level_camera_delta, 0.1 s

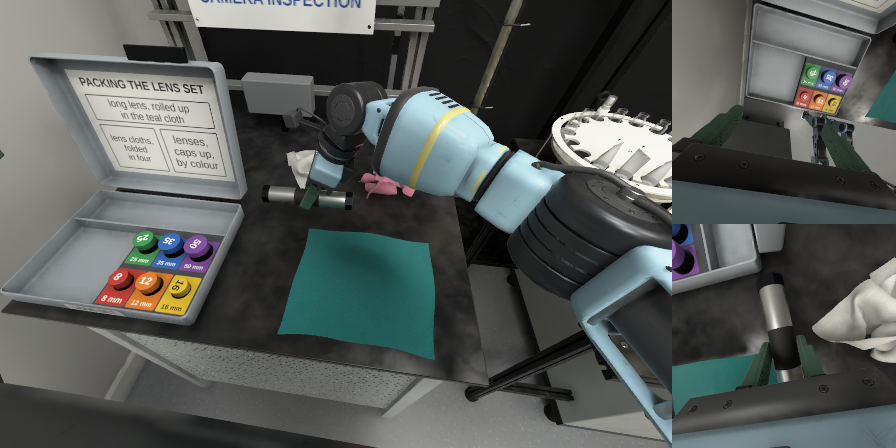R -55 392 406, -42 91 6, 13 0 99, 35. L -431 175 256, 0 100 0, 99 0 -14, 110. Base. Head 8 50. Camera 458, 0 77 64, 100 0 0

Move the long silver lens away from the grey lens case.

R521498468499499500494 L500500500 B500500500
